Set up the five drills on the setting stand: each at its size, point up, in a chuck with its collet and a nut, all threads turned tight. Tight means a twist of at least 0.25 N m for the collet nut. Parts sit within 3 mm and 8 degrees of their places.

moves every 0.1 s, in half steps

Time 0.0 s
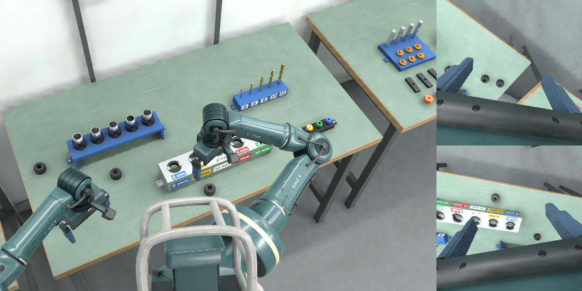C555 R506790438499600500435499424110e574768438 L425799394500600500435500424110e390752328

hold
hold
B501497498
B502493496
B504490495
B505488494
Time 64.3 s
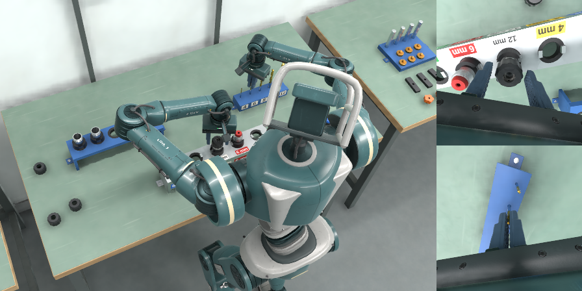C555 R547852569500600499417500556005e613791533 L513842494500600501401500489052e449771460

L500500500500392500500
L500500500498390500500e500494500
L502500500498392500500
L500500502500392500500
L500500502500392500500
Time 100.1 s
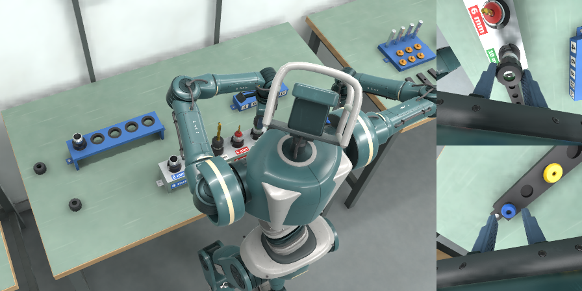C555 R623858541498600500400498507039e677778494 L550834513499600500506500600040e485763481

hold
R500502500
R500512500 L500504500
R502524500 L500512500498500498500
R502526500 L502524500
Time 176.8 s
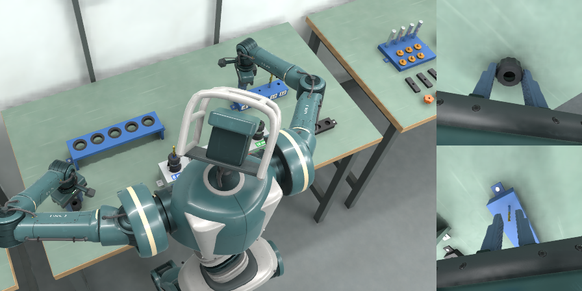C555 R537853565499600499480501598019e585787508 L394871446500600500444500417040e381779382

R500510500
R500502500
hold
hold
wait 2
R500486500
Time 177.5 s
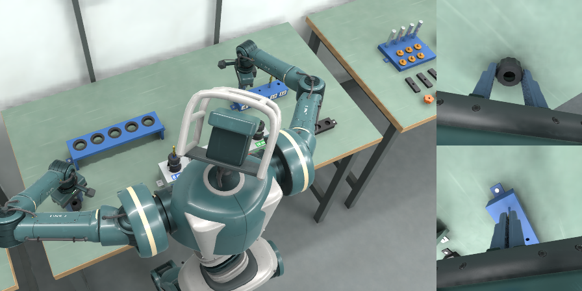C555 R537854565499600499480501598003e585787508 L394871446500600500444500417040e381779382

R500468500500498500500
R500448502500486500500
R497440497500472500500
R485442474500466500500
R471450446498464500500
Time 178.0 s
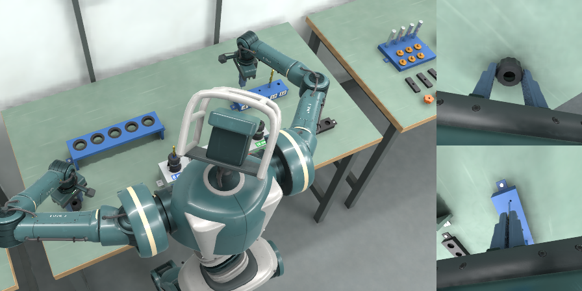C555 R536842563499600500464500593003e588782508 L394871446500600500444500417040e381779382

R461456428498466500500e522476493
R455462418498466502500
R452466412498466502500
R450470409500464500500
R450470409500464500500
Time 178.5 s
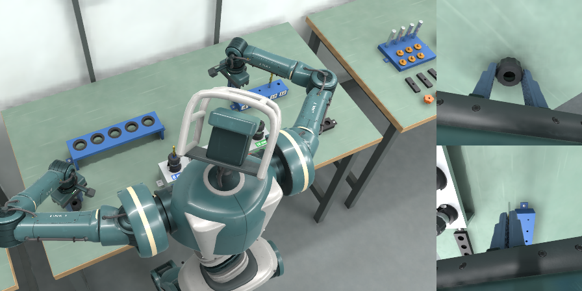C555 R525831541500600500436500577003e592778506 L394871446500600500444500417040e381779382

R450470409498466502500
R450470409498466502500
R452472412498466500500
R452470412498466500500
R452470412498464500500
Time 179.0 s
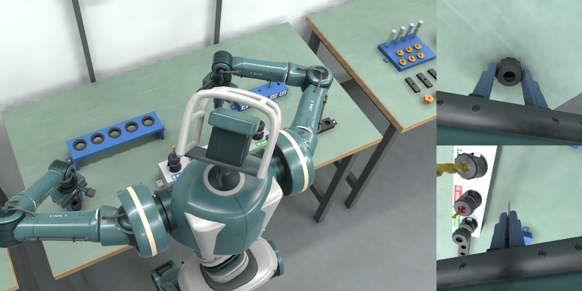C555 R512823517500600500415500552003e587776508 L394871446500600500444500417040e381779382

R450470411500464500500e452482514
R452470410500466500500e448476513
R452472410498466502500
R454480412498466502500
R459492425500466500500
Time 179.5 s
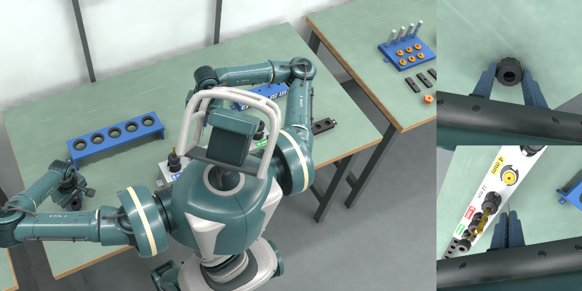C555 R500816493500600500402500522003e572771512 L394871446500600500444500417040e381779382

R469502444500468500500
R482506469498478500500
hold
hold
hold
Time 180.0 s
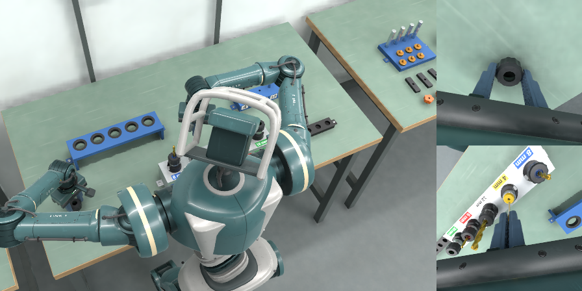C555 R495817485501600499400501506003e565771512 L394871446500600500444500417040e381779382

R500500500
R500502500
R500512498
R501522496502500500500
R501522496
R500514500
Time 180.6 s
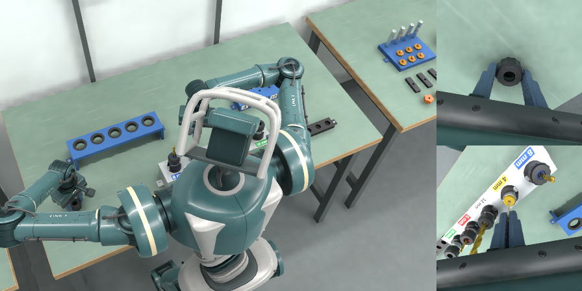C555 R495820485500600500400500506003e565773513 L394871446500600500444500417040e381779382

R502512502
R501514504
R500514502
R500512500
hold
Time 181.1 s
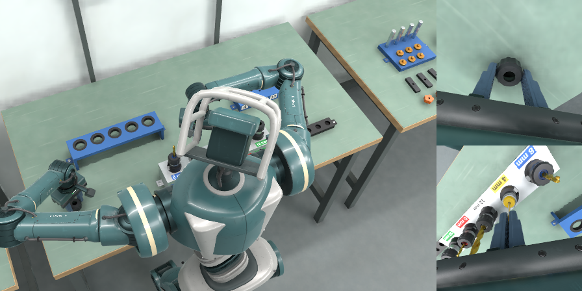C555 R496824485500600500400500506003e565775513 L394871446500600500444500417040e381779382

hold
hold
R500514500
R500530498
R500546498
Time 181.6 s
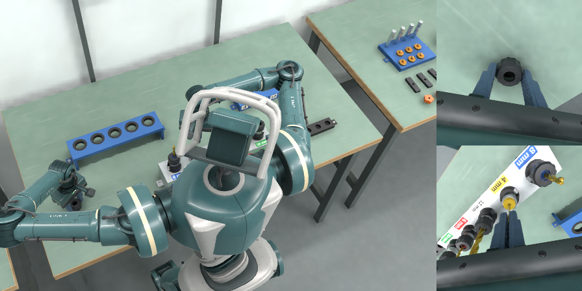C555 R496827485500600500400500506003e565777513 L394871446500600500444500417040e381779382

R500552498 L500500500
R500538498 L500488500
R500518500500500500510 L503474503500496500500
R500506500500500500508 L530458513500484500500
L558446523500470500500
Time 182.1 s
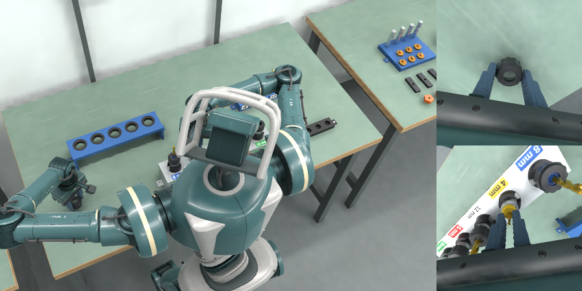C555 R496835485500600500400500506012e565781512 L396866447500600500448500414040e381777382

L577440531500464500500
R500498500500500500506 L585438533500462500500
R500488500500492500500 L588438536500460500500e502478556
R500474500500484500500 L589440534500460500500e506474565
R500462500500480500500 L589440534500462500500e512472574
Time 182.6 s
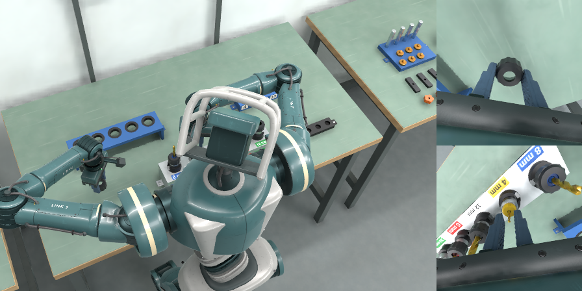C555 R496832485500600500400500501017e565779512 L419850456500600500481500402040e382772394

R502452502500478500539 L589438534500462500500
R511436507500478500500 L588438536500462500500
R522424511500480500500 L588440536500460500500
R533416518500480500500 L589440534500460498500e538462580
R542418524500478500500 L589438534500462498500e542460577
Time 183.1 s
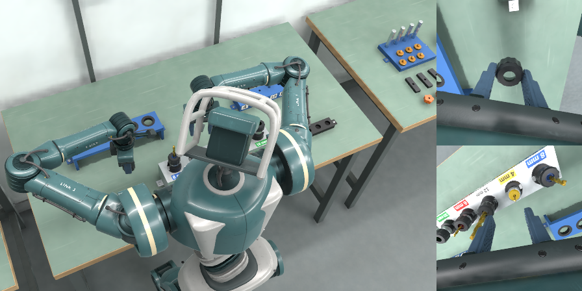C555 R500815487500600501402500481053e570771512 L443833465499600500517500401040e388764416

R562448532498478500500 L588438536500462500500e549460576
R581482542500480500500 L588440536500462500500
R592500547500480500500 L590442536502462500500
R592504547500480498500e600510463 L590446536502460500500
R589518544500478498500 L596466538500460498500
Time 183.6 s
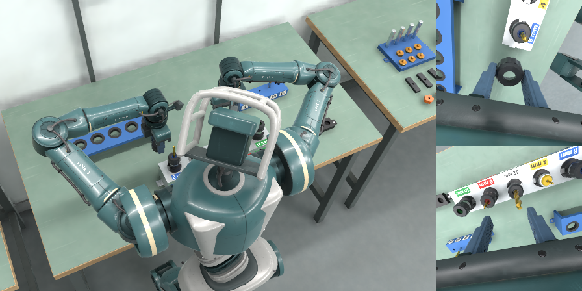C555 R521808498500600500408500462056e594771505 L467817474499600501550501414040e404754435

R583534541500478498500 L600490539500462498500
R579550540500478498500 L600516539502462500500
R576558537500480500500 L593534535502462500500e586504558
R572564534500480500500 L574544529502462498500e570510544
R566566533502478498500 L553542522502464498500
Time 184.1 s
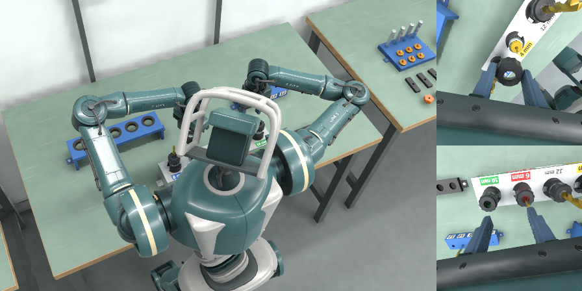C555 R542821508499600500417499445056e615776491 L492822484499600501577501437040e426753452

R552562526502478498500 L526526512500478498500
R539550519500480500500 L507510504500492500500
R521528509500488500500
hold
R500500500
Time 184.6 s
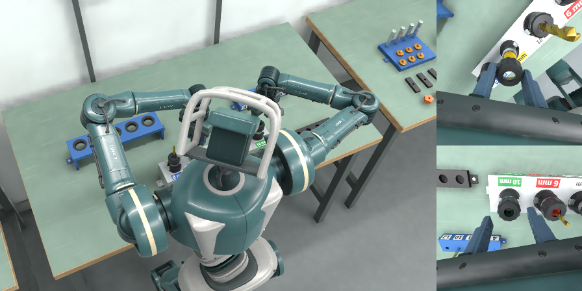C555 R550832513500600500425500434056e621778485 L495825485499600501584501445040e429755454

hold
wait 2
R498508500 L500506500
R498516500 L500514500
R500526500 L500526500
R500530500 L500538500
